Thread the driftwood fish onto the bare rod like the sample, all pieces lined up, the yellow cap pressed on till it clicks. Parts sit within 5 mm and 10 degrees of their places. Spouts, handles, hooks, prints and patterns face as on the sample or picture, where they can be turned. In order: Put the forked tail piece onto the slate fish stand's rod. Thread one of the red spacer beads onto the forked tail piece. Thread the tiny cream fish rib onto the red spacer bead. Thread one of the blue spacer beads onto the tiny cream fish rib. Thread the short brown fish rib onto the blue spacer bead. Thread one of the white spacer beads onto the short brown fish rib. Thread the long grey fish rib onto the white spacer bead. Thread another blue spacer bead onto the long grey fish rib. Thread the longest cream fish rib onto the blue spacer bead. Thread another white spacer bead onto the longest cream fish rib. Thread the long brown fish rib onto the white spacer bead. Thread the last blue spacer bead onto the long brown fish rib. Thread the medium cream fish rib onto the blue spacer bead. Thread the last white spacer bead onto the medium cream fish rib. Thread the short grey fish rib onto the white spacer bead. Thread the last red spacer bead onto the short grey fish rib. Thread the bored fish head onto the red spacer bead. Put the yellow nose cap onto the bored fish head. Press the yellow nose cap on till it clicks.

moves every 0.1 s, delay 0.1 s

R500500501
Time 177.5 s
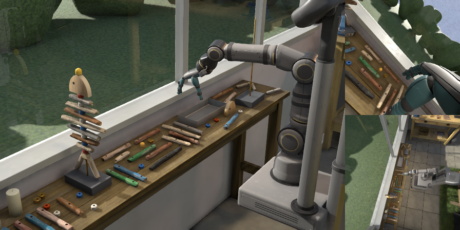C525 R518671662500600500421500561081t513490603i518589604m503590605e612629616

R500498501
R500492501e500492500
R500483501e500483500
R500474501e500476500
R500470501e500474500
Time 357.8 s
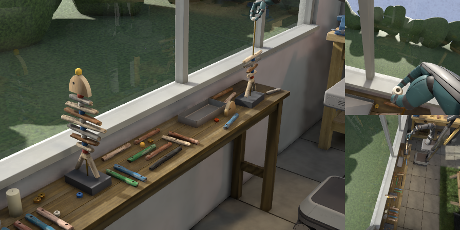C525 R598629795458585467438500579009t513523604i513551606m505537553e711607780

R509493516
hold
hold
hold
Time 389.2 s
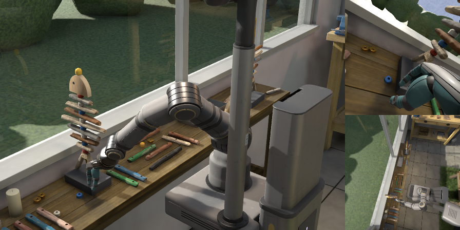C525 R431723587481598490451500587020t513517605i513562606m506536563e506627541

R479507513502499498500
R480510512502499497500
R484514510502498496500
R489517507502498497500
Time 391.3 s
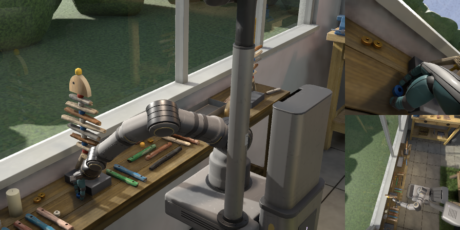C525 R420736592490599494449500586016t513519605i513559606m506536563e494640544

R501499501498500502500t500505500i500494500
R501498500t500504500i500494500
R501490499t500504500i500494500
R502480497t500503499i500495499m500500499
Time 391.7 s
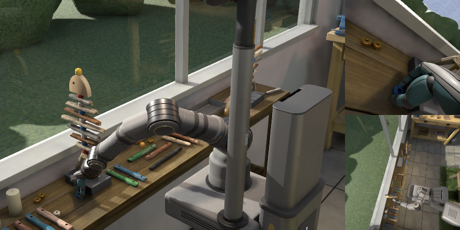C525 R420735592488599493449500586010t513523605i513554606m506536563e494639545

R509472494t500508498i501492497m500500498
R519471490t501511496i502489496m500500497
R534476485500501500500t501512496
R546481482500502500500t501514496i502488496m500500497
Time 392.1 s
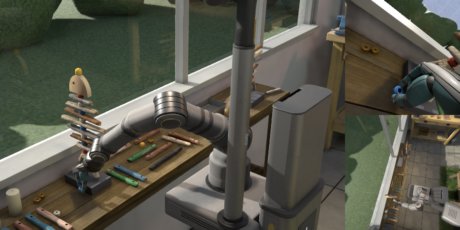C525 R424726589488599493449500586008t513524604i513553605m506537560e499633543

R554484485500504500500i502487496
R555482492500505500500m500500497
R552477505500506499500
R547470518500506499500m500500497
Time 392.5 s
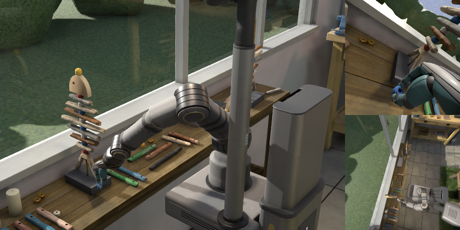C525 R443720584487599493453500588008t513524604i513553605m506537557e514625535

R541465530500506499500
R536463536500506500500e534474519
R531462540500506500500m500500498e531477522
R528463542500506499500e528481521
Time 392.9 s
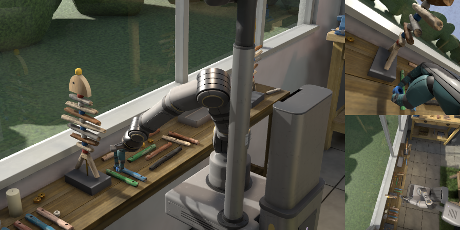C525 R457707594487599494459500591008t513525604i513553606m506537555e527616538

R524465541501506499500e523486517
R520468537501506499500m500501499e519490513
R515474531501505500500e513494509
R511481524e509497506
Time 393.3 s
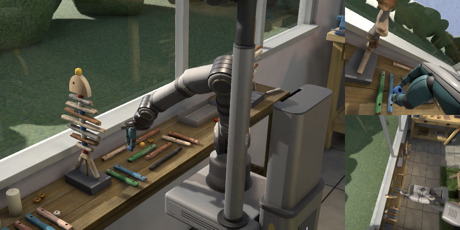C525 R466694609487599495466500594008t513525604i513553606m506538553e538609546

R506489514500502500500
hold
hold
hold
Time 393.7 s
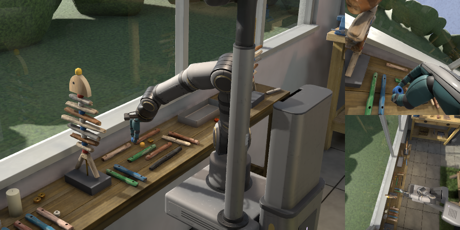C525 R468692612487599495468500595008t513525604i513553606m506538553e539609547

hold
hold
hold
R500500502
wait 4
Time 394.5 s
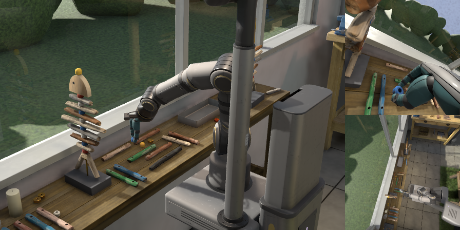C525 R468692612487599495468500595008t513525604i513553606m506538553e539609547

B500496500
B500489500
B501481500
R501500502 B501473500
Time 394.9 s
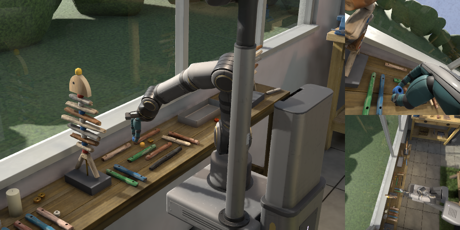C525 R470692616487599496468500595008t513525604i513553606m506538553e541609550

B501465500
B501458501
B501452501
B501446501
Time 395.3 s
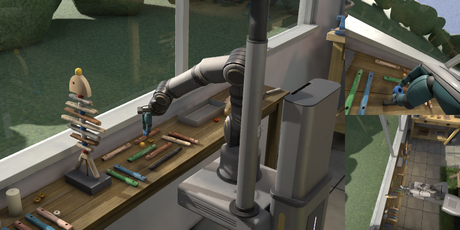C525 R479692627487599495468500595008t513525604i513553606m506538553e549609560

B502441500
B502436500
B502433501
B502430501
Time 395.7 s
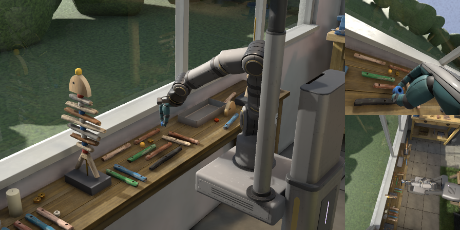C525 R498692649487599495468500595008t513525604i513553606m506538553e569609584

B502428501
B502427501
B502427501
B502428500
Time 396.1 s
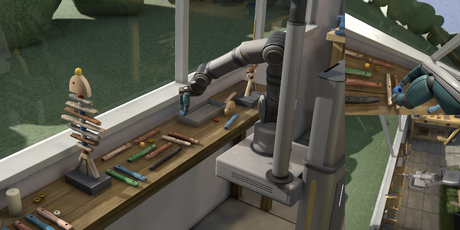C525 R515692670487599495467500595008t513525604i513553606m506538553e583609602

B502430500
B502433501
B502436501
B501441501
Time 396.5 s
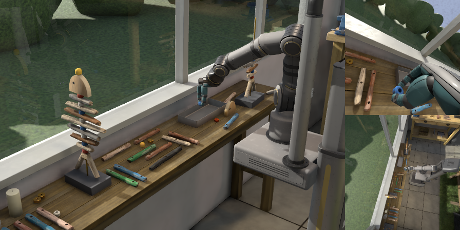C525 R535692696487599495467500594008t513525604i513553606m506538553e606609631

B501446501
B501452500
B502458500
B501465500
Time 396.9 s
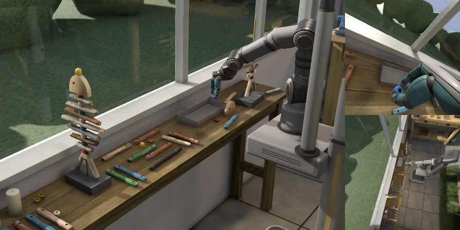C525 R547692710487599495467500594008t513525604i513553606m506538553e617609644

B501472501
B500480500
B500488500
hold
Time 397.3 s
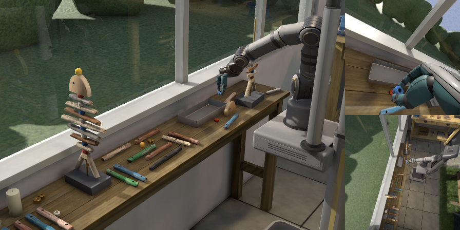C525 R554692719487599495467500594008t513525604i513553606m506538553e625609654

hold
hold
hold
hold
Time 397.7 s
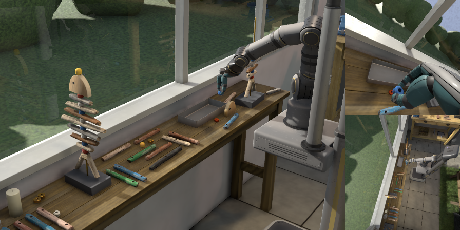C525 R554692719487599495467500594008t513525604i513553606m506538553e626609654

R504492510500501500500t502513497
R508484520500502500500
R514472533500504500500
R518465541500505500500
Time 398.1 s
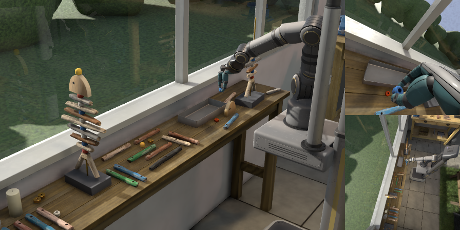C525 R556687725487599496469500595008t513525605i513553606m506538553e627608656

R521460546500506500500
R522458547500507500500
R523457547500507500500
R524457546500506500500
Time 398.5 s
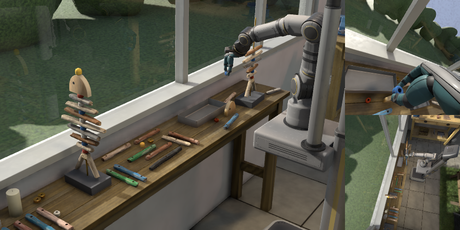C525 R563674739486599496475500597008t513525605i513553606m506538553e629607659

R525457546500506499500
R526456545500506499500
R527456544501506500500
R529456542501506500500
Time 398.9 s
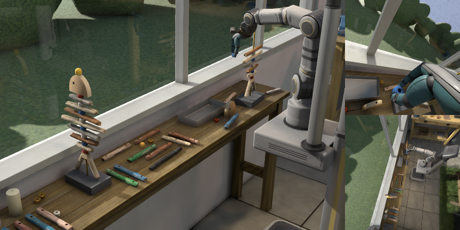C525 R573656757486599497484501599008t513525605i513553606m506538553e629605667

R531456540500506500500
R532456539500506500500
R532457540500506500500
R532459542501506500500
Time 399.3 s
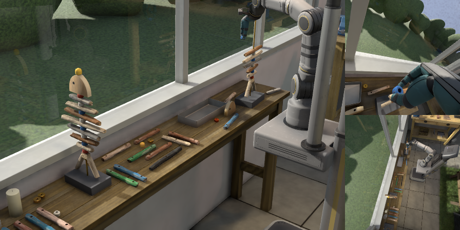C525 R583642769486599498490500599008t513525605i513553606m506538553e629604673

R532463546500506499500
R531468550500506499500
R527476551500505500500
R523483550
